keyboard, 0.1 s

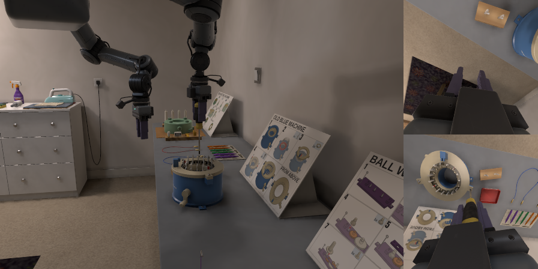R -8 199 1123, 0 100 1, -49 -1 87, 30. L -239 282 1181, 1 100 0, 48 -1 -88, 36. Base. Camera 473, 0 23 97, 100 -1 0

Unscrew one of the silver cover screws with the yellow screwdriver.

R> e12 x30
